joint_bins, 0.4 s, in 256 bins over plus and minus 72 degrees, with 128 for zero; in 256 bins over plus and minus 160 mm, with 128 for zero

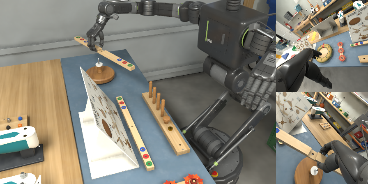R joints 78 67 -64 82 88 -64 -1, 557 -408 216, -3 8 -100, 96 27 -1, 24, tips 15 27 124, 23 66 125, 6 66 125, -10 43 56, -22 42 51. L joints 102 92 -59 115 83 -96 37, 362 463 384, 0 0 -100, -96 -29 0, 96, tips 15 12 123, 21 -106 124, 4 -106 125, -13 -107 122, -28 -104 102. Torso joints 262. Base. Camera 990 866 852, -39 -72 -58, -88 47 0

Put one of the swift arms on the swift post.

124 126 133 102 140 125 95 26 128 128 128 128 128 128 128 128 128 128 128 128 128 128 128 128 128 128 128 128 128 128 255 128 128 128 128 128 128 128 128 128 128 128 128 128 128 128 128 128 128 128
